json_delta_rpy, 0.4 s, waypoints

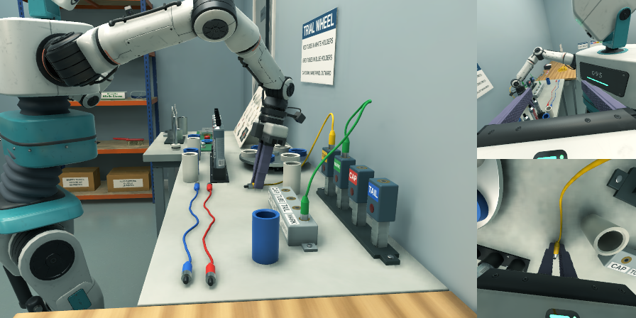R 434 -404 14, -20 10 -97, -44 -90 0, 13. L 349 46 395, -41 -88 -22, -90 43 -5, 128. Camera -242 -1059 306, 66 71 -23, 73 -68 0

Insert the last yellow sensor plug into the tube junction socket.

{"right": {"position": {"x": -9.9, "y": -22.9, "z": 69.7}, "rotation": {"roll": -4.7, "pitch": -12.3, "yaw": 1.2}, "grip": 0.00}, "left": {"position": {"x": -0.1, "y": -0.1, "z": 0.0}}}
